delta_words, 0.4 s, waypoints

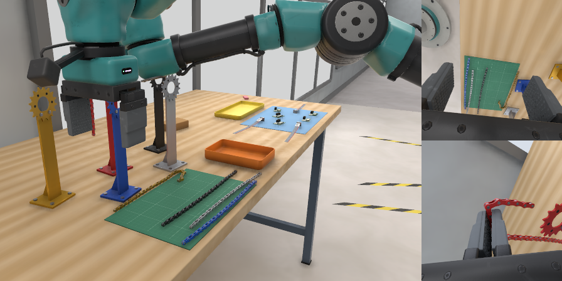R -262 58 851, -67 28 69, 58 77 25, 5. L -148 149 491, 0 100 0, -86 1 50, 94. Camera 377, 0 32 95, 100 -1 0

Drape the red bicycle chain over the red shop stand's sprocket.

R right 8 up 1 close 5 L right 0
